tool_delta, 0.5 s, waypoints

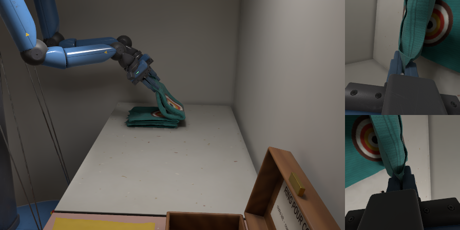R -66 404 1548, 69 71 17, 72 -70 0, 8. L -66 403 1685, 68 71 -17, -72 69 0, 8. Base. Camera 580, 1 32 95, 100 -2 0

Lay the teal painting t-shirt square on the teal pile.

R497417506474500496497 L501583507526500504497 B500500500
